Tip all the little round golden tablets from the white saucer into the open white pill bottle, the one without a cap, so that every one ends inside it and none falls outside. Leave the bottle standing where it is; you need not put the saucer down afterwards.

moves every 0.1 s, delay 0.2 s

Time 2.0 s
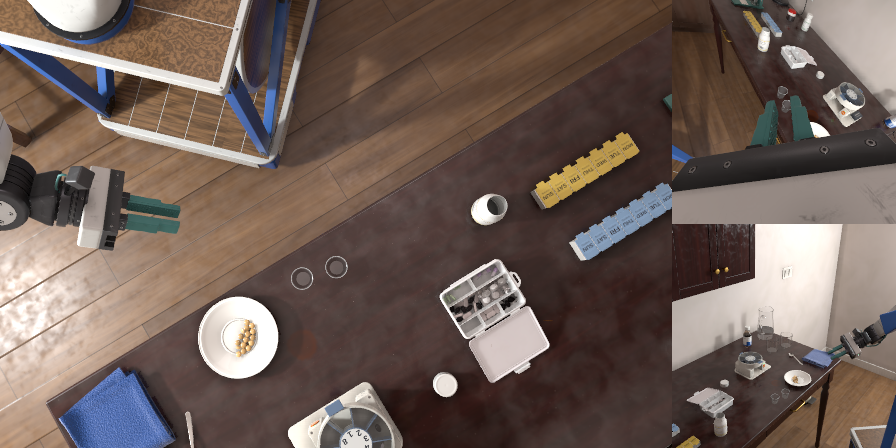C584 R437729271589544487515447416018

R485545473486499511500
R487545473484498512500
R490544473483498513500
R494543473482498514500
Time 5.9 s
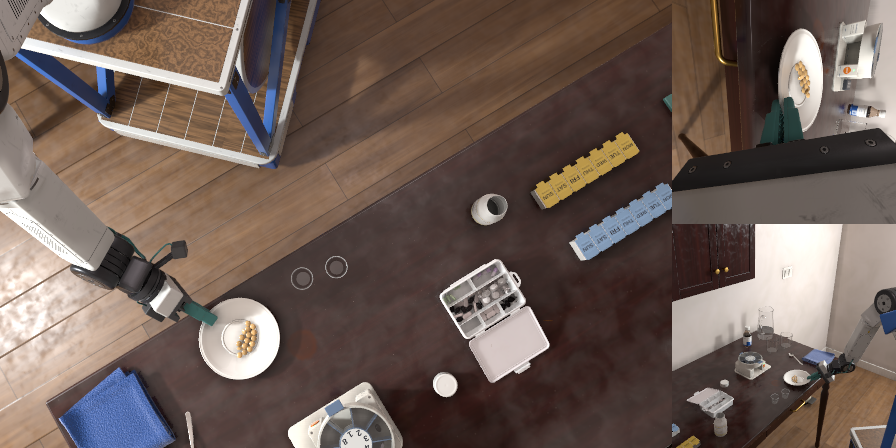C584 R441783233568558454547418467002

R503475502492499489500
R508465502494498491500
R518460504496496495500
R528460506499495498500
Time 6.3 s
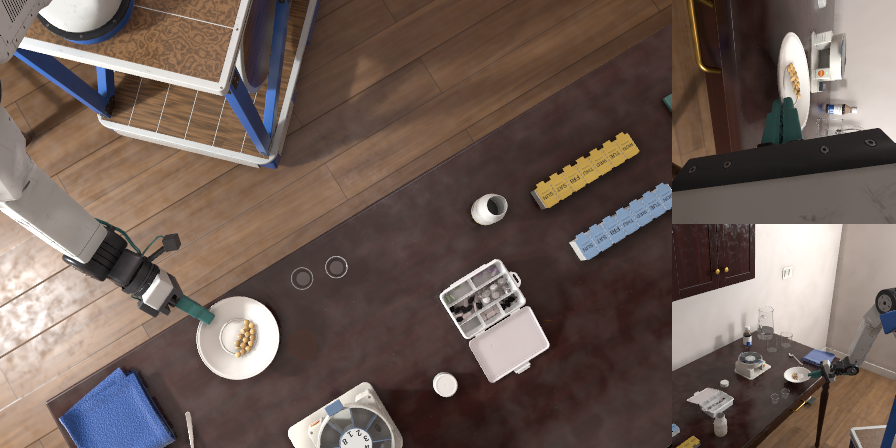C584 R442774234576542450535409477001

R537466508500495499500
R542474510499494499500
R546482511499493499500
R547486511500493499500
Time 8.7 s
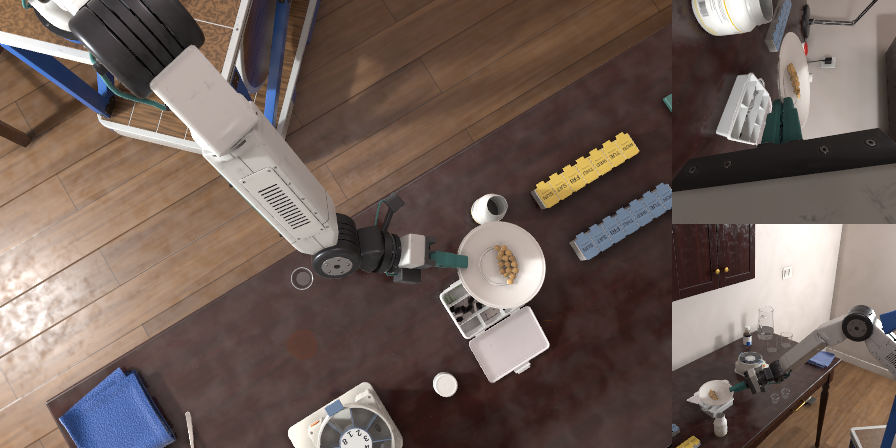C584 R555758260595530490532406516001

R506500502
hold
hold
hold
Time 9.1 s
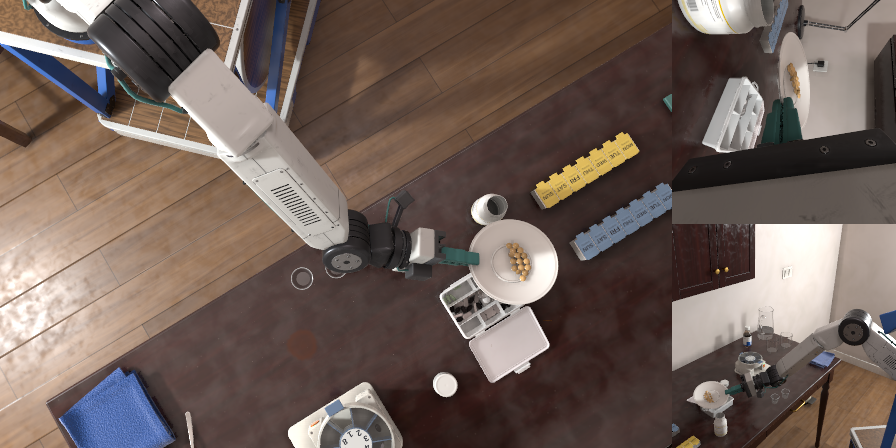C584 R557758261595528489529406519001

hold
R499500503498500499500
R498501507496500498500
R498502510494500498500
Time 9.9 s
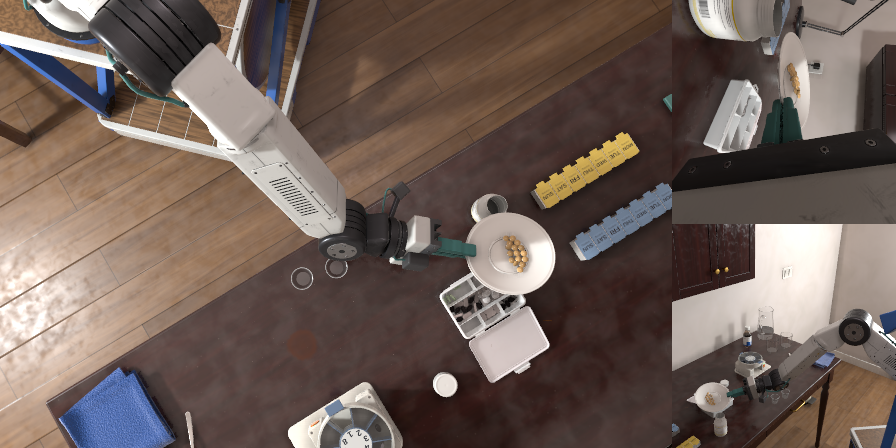C584 R556759265596524486527409530001

R500496504490500497500
R499495502490500497500
R499494502490500498500
R499494503490500498500
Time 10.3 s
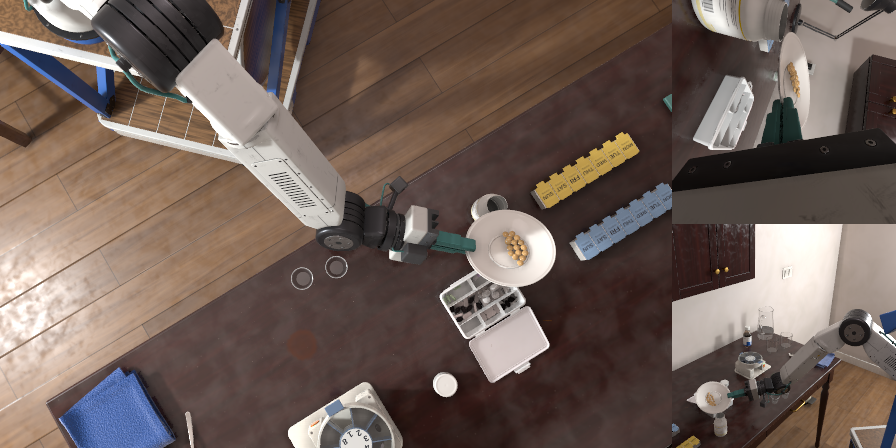C584 R556758266597518483524413543001

R499495504490500497500
R499496505490500497500
R499495506489500497500
R499495505489500497500
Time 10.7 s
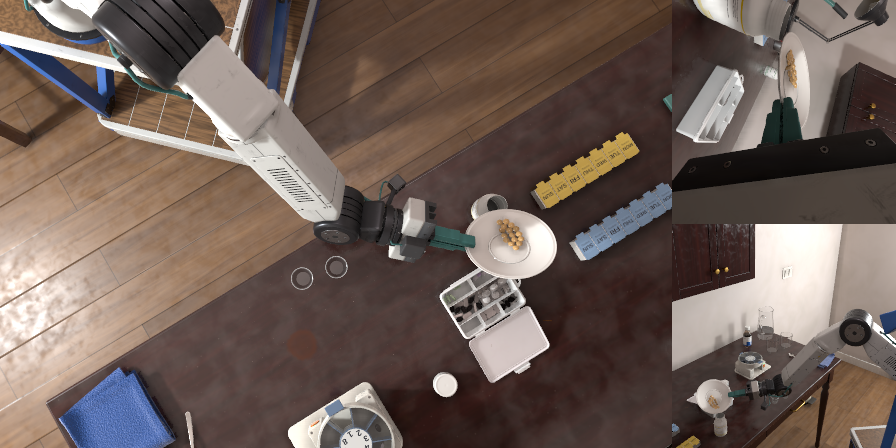C584 R556756268597512480522420556001

R499495504490500497500
R499495504490500497500
R499496504490500497500
R500497504490500498500
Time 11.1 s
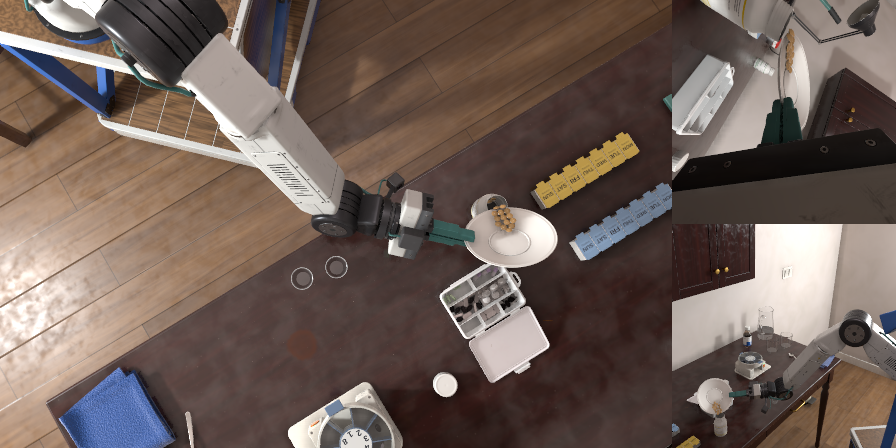C584 R555754270598505479519429568001

R500496504490500498500
R499496504490500497500
R498497504490500497500
R499498502494500498500
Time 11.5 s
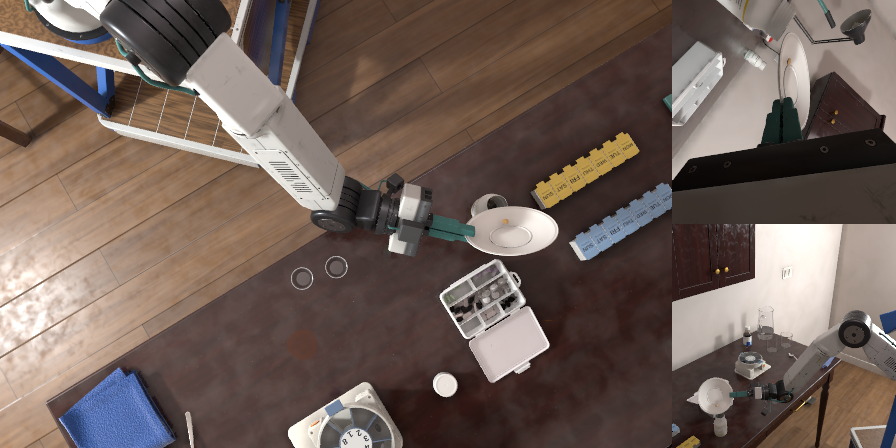C584 R555753271598499478517440578001

hold
R500499500
hold
hold
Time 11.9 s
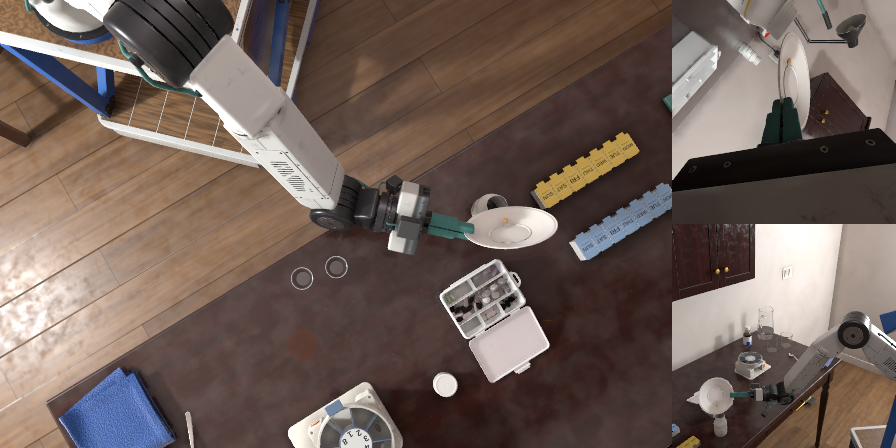C584 R555752272598497478516444581001

hold
hold
hold
hold
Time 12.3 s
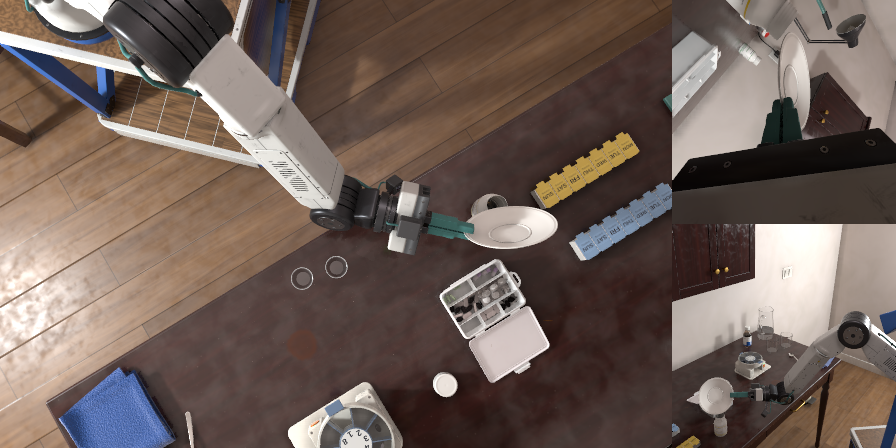C584 R555752272598497478516444581001

hold
hold
hold
R501494494503500501500
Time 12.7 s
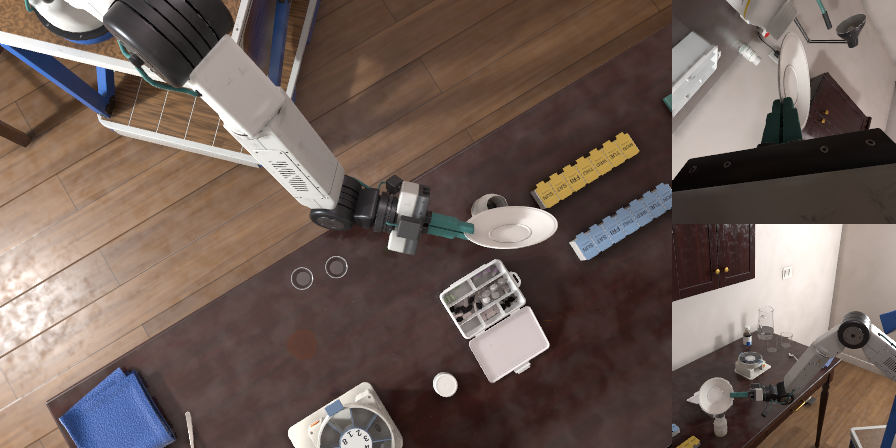C584 R555752272598497478516444581001

R503489487507500502500
R504486481511501504500
R505487479514501505500
R504487479515502505500
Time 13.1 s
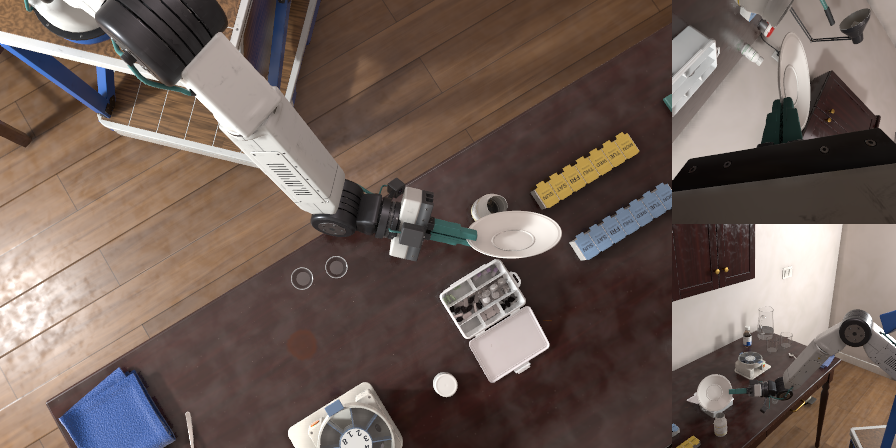C584 R556749267597503478519437575001

R504491480516502506500
R504492481516501505500
R503495482515501505500
R503497484515502505500
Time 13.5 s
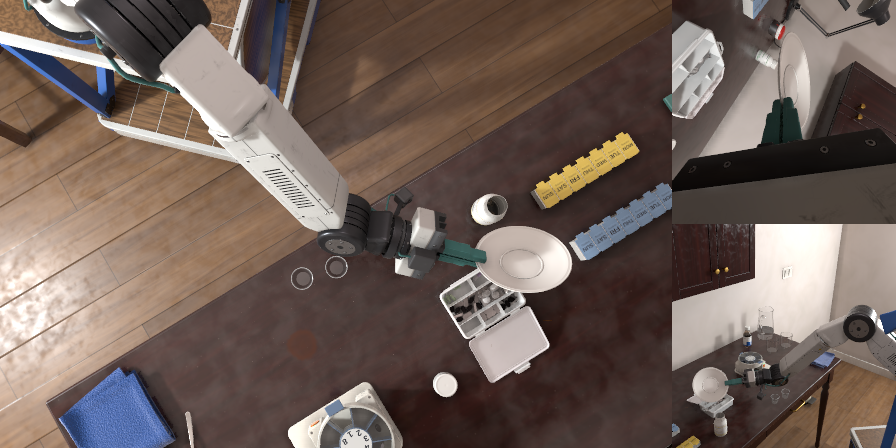C584 R558745258596517478527423558001

R503498485516502505500
R502500486516502506500
R502500487515502505500
R502500490512501504500
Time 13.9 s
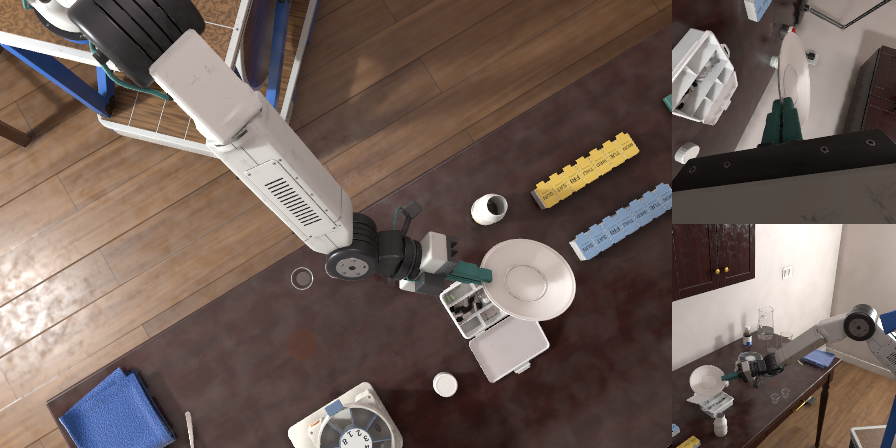C584 R559744251593531482536415537001

R501501493509501503500
hold
R500499499
R500499500500500499500
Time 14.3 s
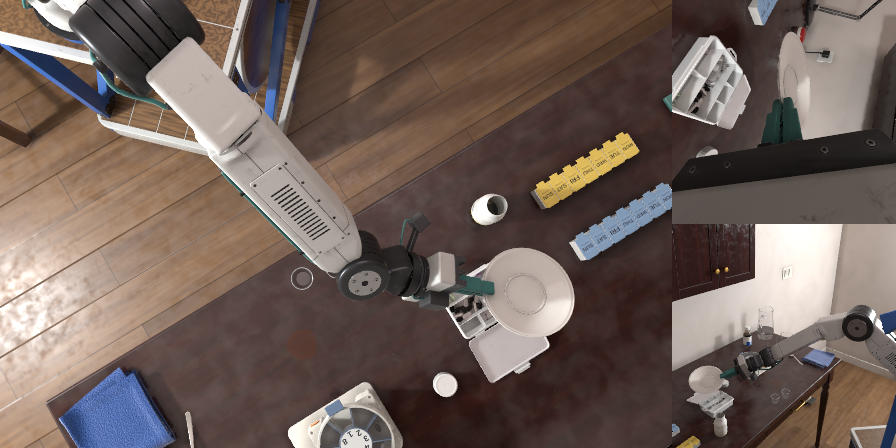C584 R560745248591539485541412525001

hold
hold
hold
hold
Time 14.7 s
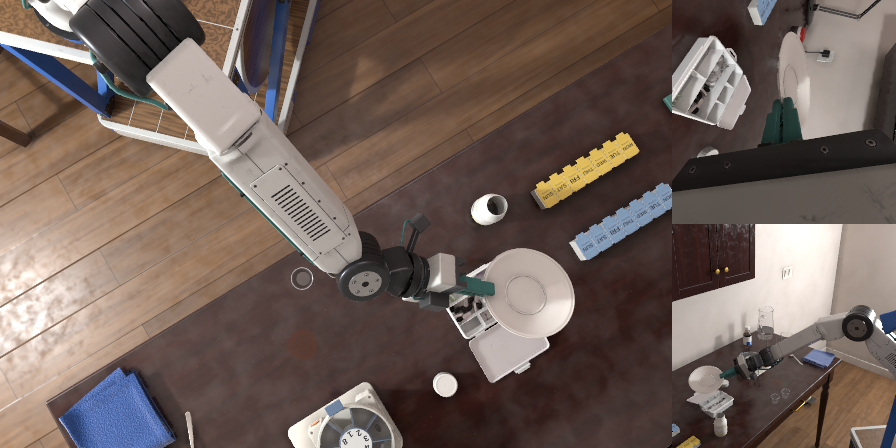C584 R560745248591538485541412525001

hold
hold
hold
hold
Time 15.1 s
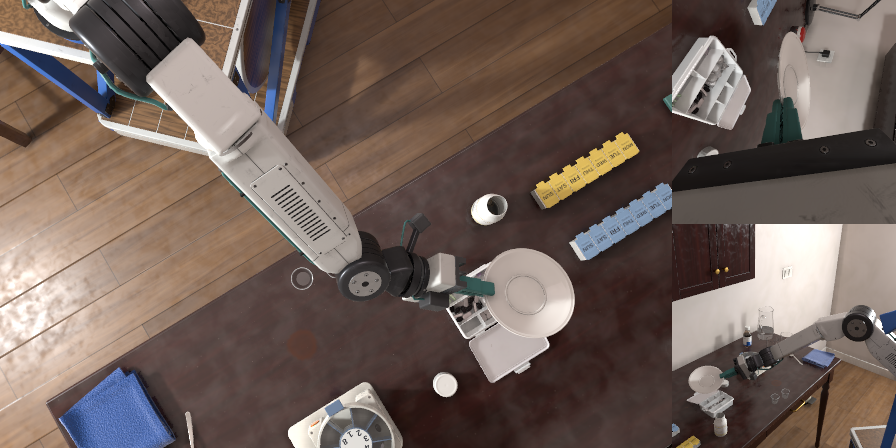C584 R560745248591538485541412525001

done
